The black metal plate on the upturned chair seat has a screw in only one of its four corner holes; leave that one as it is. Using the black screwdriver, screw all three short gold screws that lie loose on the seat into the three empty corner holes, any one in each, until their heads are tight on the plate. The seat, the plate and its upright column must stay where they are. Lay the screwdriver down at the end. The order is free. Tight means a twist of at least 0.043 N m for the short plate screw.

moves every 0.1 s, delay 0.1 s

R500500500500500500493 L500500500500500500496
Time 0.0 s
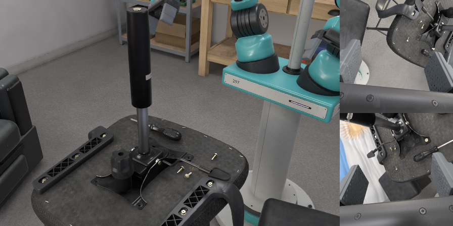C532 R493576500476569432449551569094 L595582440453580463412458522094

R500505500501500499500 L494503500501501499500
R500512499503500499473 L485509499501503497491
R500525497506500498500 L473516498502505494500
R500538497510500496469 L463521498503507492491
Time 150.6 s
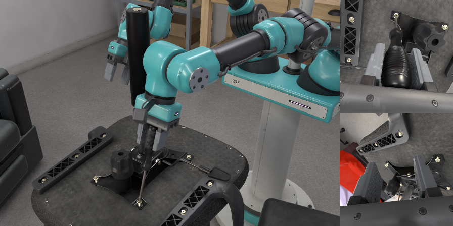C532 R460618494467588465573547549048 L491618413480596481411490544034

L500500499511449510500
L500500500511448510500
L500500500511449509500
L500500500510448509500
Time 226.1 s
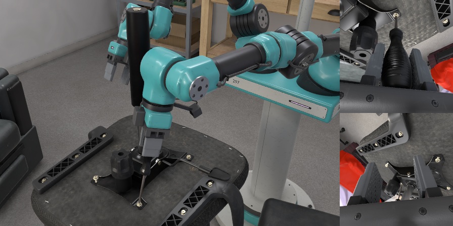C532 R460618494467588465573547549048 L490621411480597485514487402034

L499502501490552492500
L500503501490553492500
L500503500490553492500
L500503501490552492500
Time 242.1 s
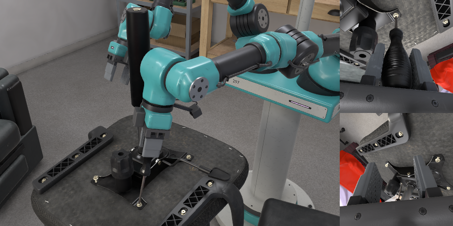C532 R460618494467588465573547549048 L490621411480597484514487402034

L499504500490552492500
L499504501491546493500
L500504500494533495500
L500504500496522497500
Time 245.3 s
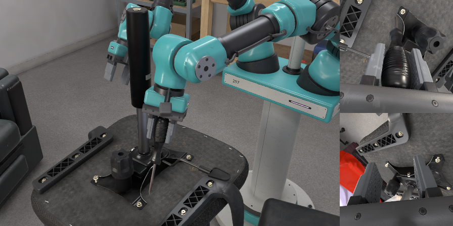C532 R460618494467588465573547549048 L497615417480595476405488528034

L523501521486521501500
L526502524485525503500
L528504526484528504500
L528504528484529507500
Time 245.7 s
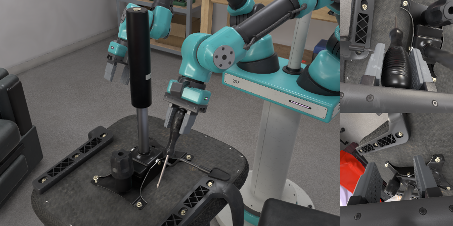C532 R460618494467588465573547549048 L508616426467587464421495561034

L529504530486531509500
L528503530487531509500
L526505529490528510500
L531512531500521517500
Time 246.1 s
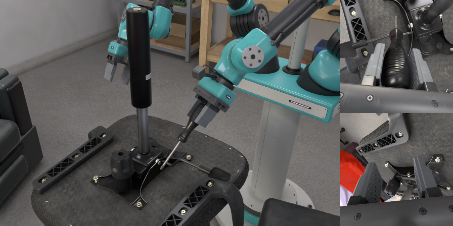C532 R460618494467588465573547549048 L520617439440573467456505590034

L535519532510515523500
L534526529507520522500
L529531523497527519500
L524535515495527520500
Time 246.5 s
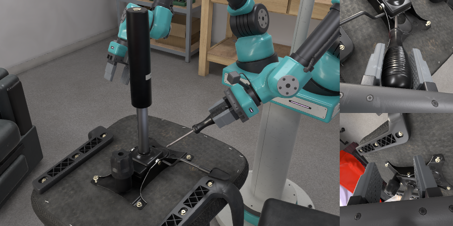C532 R460618494467588465573547549048 L534626452415552492486492599034

L521536510498524522500
L518536507501521523500
L515534506502519522500
L510531505501513516500
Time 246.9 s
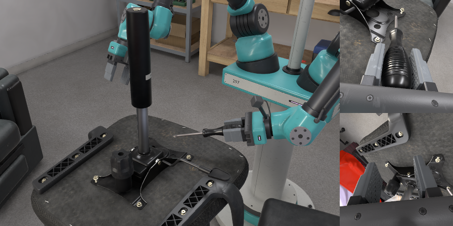C532 R460618494467588465573547549048 L543641457405523523523497597034

L505526502501507508500
L501515501500502503500
L500506500
hold
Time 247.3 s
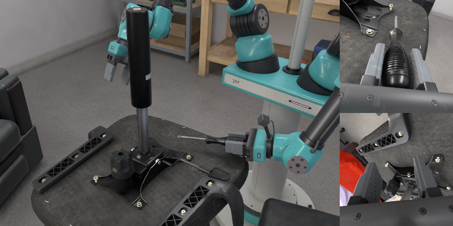C532 R460618494467588465573547549048 L545650458406511532532500595034

hold
hold
L500502499
L499504498501500500500
L499505498
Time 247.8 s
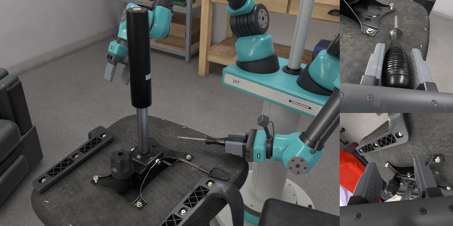C532 R460618494467588465573547549048 L545651458406512532532500595034

L500505499
L500505499
L500505500
L500505500
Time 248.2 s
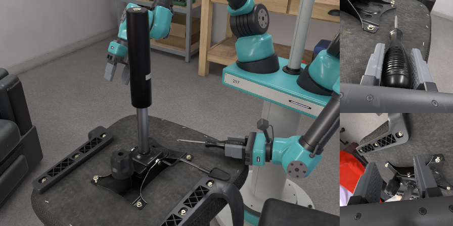C532 R460618494467588465573547549048 L544653457406511532532500595034

L500506500
L500506500
L500506500
L500506500
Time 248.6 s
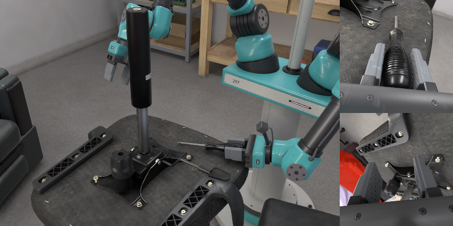C532 R460618494467588465573547549048 L545655457406512532532500595034

L499505500
L500500500
hold
hold
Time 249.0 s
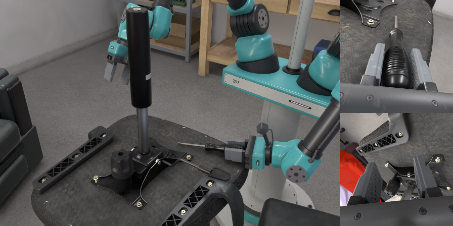C532 R460618494467588465573547549048 L545656457406511532532500595034

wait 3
L499500500500500500510
L499500500500500500504
L499500500500500500507
hold
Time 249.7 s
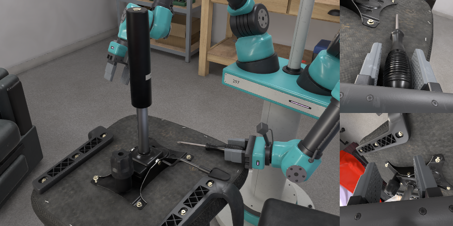C532 R460618494467588465573547549048 L545656457406511532532500595041

hold
hold
L500499500
L501491500
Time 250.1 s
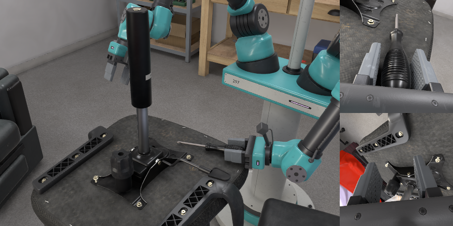C532 R460618494467588465573547549048 L545656457406511531532500595044

L504481499499500499500
L509472497497500492500
L514468495494500484500
L520465493493501479500
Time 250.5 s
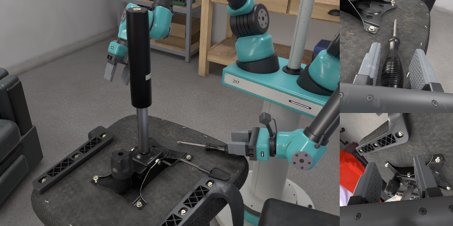C532 R460618494467588465573547549048 L547647456407520531532500595044

L523468492493500477500
L519475493493500481500
L513483495495500487500
L506493497498500493500
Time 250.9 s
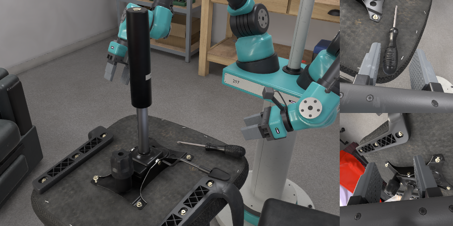C532 R460618494467588465573547549048 L556634453417549528532500595044

L502497500
hold
hold
L495502501495496499500
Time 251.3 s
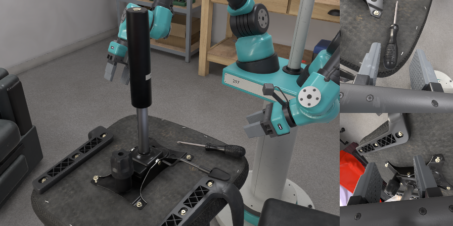C532 R460618494467588465573547549048 L557633453419552527531500595044

L490502502489492496500
L486503504484490491500
L484504505481489488500
L485504506482490486500
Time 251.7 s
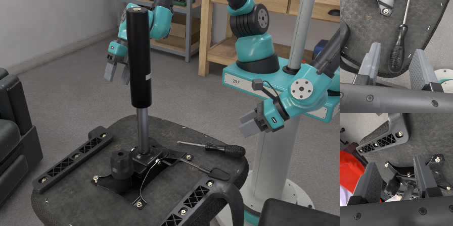C532 R460618494467588465573547549048 L552634454422562507521515597044

L488504504485493485500
L487504506486495481500
L483506507484497475500
L481506508484498473500
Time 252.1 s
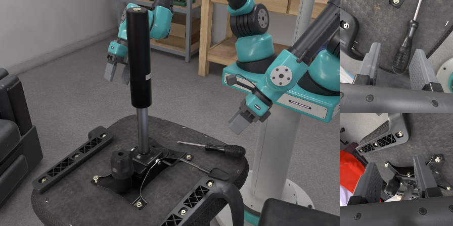C532 R460618494467588465573547549048 L546636457442579484517532593044

L485507507490498474500
L489506506497497477500
L491509506503497476500
L491513507508498474500
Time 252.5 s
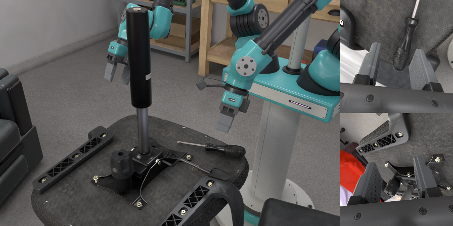C532 R460618494467588465573547549048 L540639460476593473527533590044

L492517505509499479500
L495522501505500490500
L498519498
L500509498
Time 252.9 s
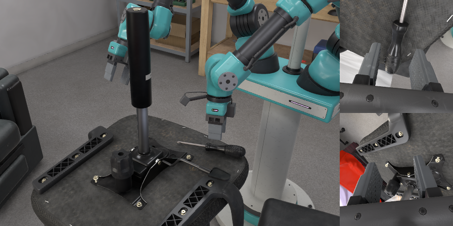C532 R460618494467588465573547549048 L537647461499598482533517593044

hold
L500500500
hold
L499506500500499500492
L499517498500498500500
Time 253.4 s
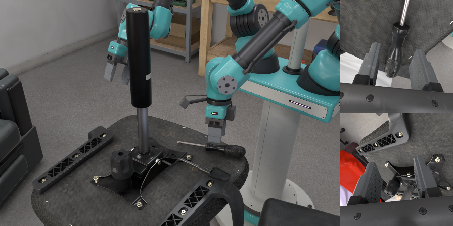C532 R460618494467588465573547549048 L537648461499598482533517593044

L499522497500498500491
L500517498
L500511498
L500508498
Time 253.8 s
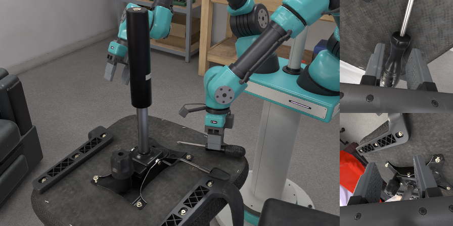C532 R460618494467588465573547549048 L537656460500598482531517594033

L500505499
hold
L500501500
hold
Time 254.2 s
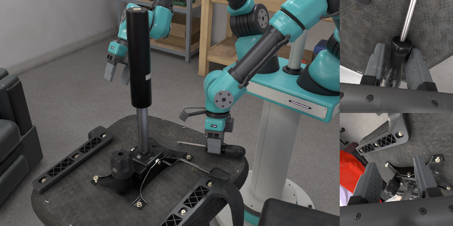C532 R460618494467588465573547549048 L537658460500598482531517594033

hold
L500500500500500500466
hold
hold
hold
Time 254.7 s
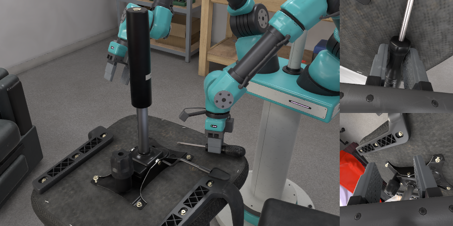C532 R460618494467588465573547549048 L537658460500598482531517594025

hold
hold
L499488500
L499477500499502500500
R501500500 L498474499493511499500
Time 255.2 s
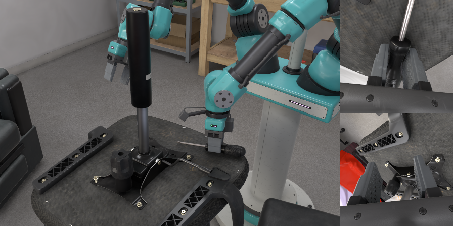C532 R460618494467588465573547549048 L536656460499598482531517594024

L497476497486521498500
R500500500 L495478497481528497500
L494482497479532496500
L492483497478534496500
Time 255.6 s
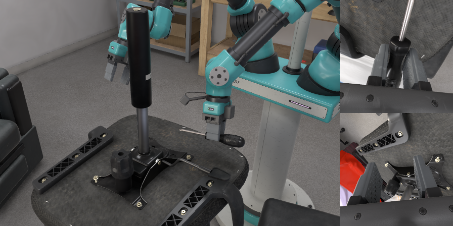C532 R460618494467588465573547549048 L535646459494594466555532577024

L492483498478534495500
L491483499478534495500
L490483499479534495500
L489483500479534494500
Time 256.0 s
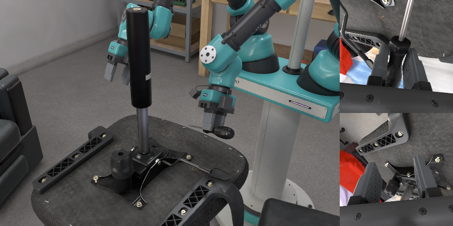C532 R460618494467588465573547549048 L532639458477580444585544528024

L489483501478534494500
L489483501479534495500
R501499500 L488483501479534495500
R506497499498503496500 L487483502478534495500
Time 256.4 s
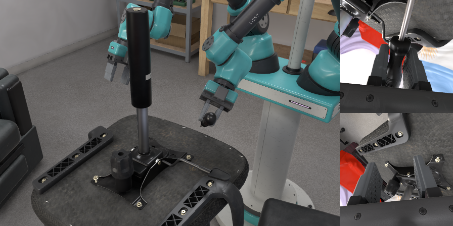C532 R460618494467588465573547549048 L527631458452564439588536468024

R511495499496507492503 L486483504478534495500
R518491498493511487500 L486483504478533496500
R524488497490515483500 L487482504477533496500
R527486496489516480500 L487482504477533497500
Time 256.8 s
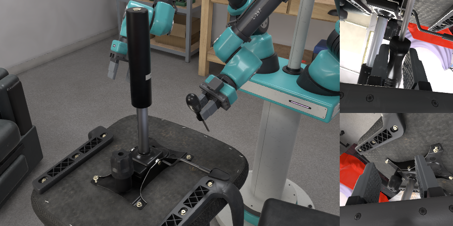C532 R465616494474589463583541539051 L521624459428550451561510421024

R529485496488517478500 L487482504477534498500
R531484496487518477500 L487482504476533499500
R533482496487519476503 L487482505475532499500
R533482495487520475500 L488482505475532500500
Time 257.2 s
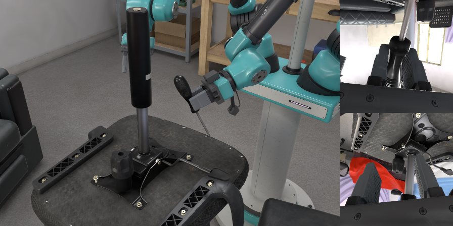C532 R477609492491587451598516510051 L515616461412541475516476404024

R534480495486521474500 L488481504474532501500
R534480495485521474500 L489482504472532502500
R532481495486520475500 L489483504472530502500
R530483494487519476500 L491486503477524502500
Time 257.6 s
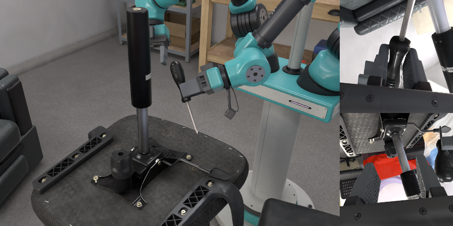C532 R492601490504576435595478480054 L510609463407537504473440424024

R528485493487518477500 L494490502483517502500
R524489489488517479500 L497495500491509502500
R521493486489515481500
R516501480492511485500 L500500499500500500500
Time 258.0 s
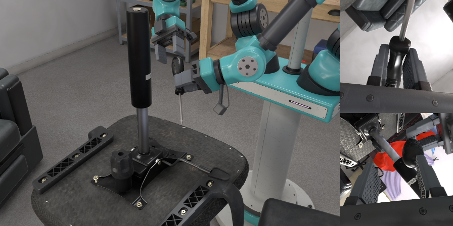C532 R504594487506560420573443463054 L507604464409538518458423452024

R511507476494508489500
R506511475497504494500
R502512479
R501509487
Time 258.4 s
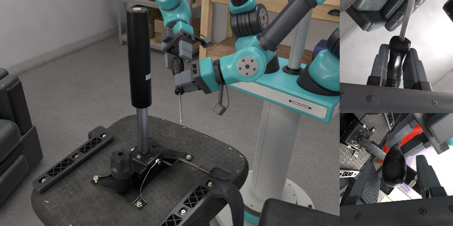C532 R509596477504552414558429460054 L507604464409538518458423453024

hold
R500500500
hold
R499500500500500500488
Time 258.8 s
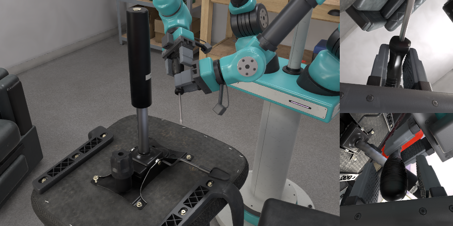C532 R510598474505551414557428460054 L507604464409538518458423452024

R496500498500498499500
R493500495500496498500
R493500495501496498500
R494500497501497499500
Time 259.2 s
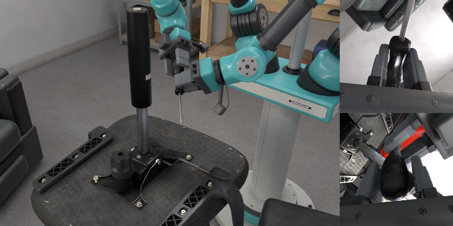C532 R508598473509551415558427462042 L507604464409538518458423452024

hold
hold
hold
R500500500500500499460
R500500500500500499460
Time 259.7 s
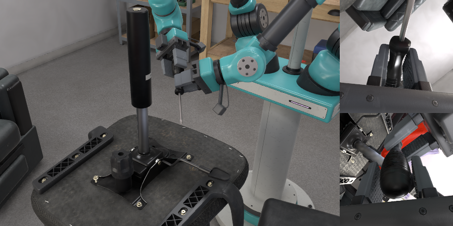C532 R507598472511552415558427463042 L507604464409538518458423452024

R500501500500500500460
R500501500500500500466
hold
hold
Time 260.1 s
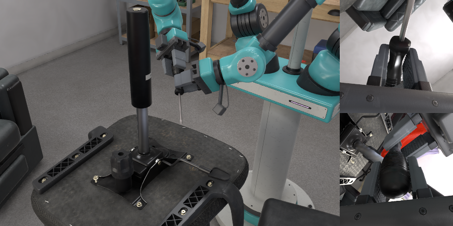C532 R507598472511552415557427463033 L507605464410539518458423453024

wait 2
L500500500500500500515
R499500501 L501499500
R492501506500503499500 L508497498
R481502514501509498500 L517494495500499499504
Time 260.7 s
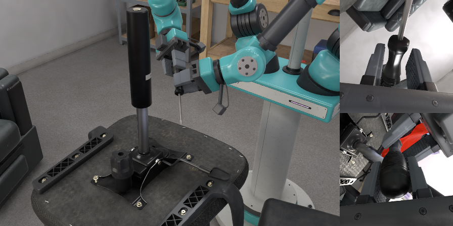C532 R507599472511552415557427463033 L507604464410539518458423453038

R469505523502519497500 L519494489500495493500
R460508529503528496500 L515498484500490486503
R460509529505527496500 L505504481501486481500
R465508525506522498500 L498508482502484479504
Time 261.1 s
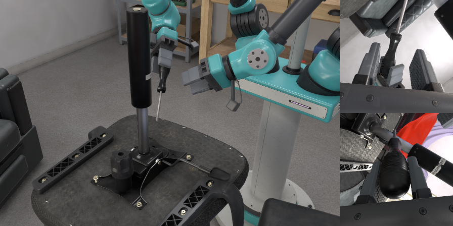C532 R494601481491554416542426448033 L514603459413548511454427449045

R471506517505516502500 L496508487500487483500
R474505510504512504500 L496506492497492488500
R476504506504509504500 L496505493495496491500
R476503506504509504500 L496504493495497491500
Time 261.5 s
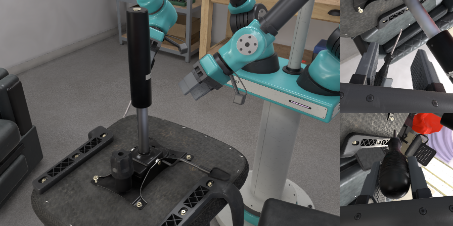C532 R481604489470560426527431433033 L513606454426568496447440440049

R476502507505509504500 L496504494495496491500
R471502502505512502500 L495505493496493489500
R460501491503521499500 L494507489497487485500
R453501482501527496500 L493508488497484484500
